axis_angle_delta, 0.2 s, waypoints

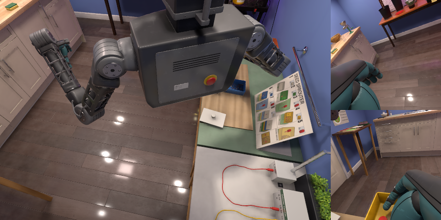R 303 -347 898, -60 28 -75, 47 88 -5, 14, tips 15 26 124, 15 67 125, 6 43 73, -10 40 66. L 438 487 1140, 3 -8 -100, -100 -3 -3, 96, tips 15 24 117, 21 -116 117, 4 -118 119, -13 -118 115. Base. Camera -484 203 1775, 57 -15 -81, -27 -96 -2

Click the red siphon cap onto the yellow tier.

right position: -0.2 0.3 1.3; rotation: -0.40 -0.92 0.00 15.0; gripper: 1.0; thumb: 0.0 0.3 0.0; index: 0.0 -0.1 0.0; middle: 0.0 0.0 0.1; ring: 0.0 0.0 0.1
left position: 0.0 0.0 0.0; thumb: 0.0 0.0 0.0; middle: 0.0 0.0 0.0; ring: 0.0 0.0 0.0
